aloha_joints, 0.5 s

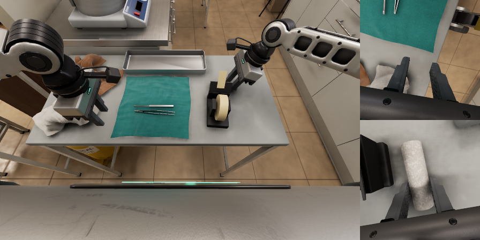R joints 67 46 -81 88 90 -68 -53, 479 -179 823, 0 34 -94, 100 0 0, 34. L joints 83 64 -94 134 80 -84 -20, 311 220 892, 0 0 -100, -100 0 0, 35. Torso joints 399. Base. Head 0 62. Camera 104 0 1253, 47 0 -88, 0 -100 0
[1.443, 1.125, -1.648, 2.341, 1.393, -1.473, -0.341, 0.32, 1.167, 0.805, -1.422, 1.531, 1.573, -1.195, -0.919, 0.31, 0.399, 0.000, 0.000, 0.000, 0.002, 1.083]

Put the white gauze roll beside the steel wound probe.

[1.443, 1.125, -1.648, 2.341, 1.393, -1.473, -0.341, 0.32, 1.174, 0.804, -1.417, 1.521, 1.580, -1.205, -0.928, 0.28, 0.399, 0.000, 0.000, 0.000, 0.005, 1.081]
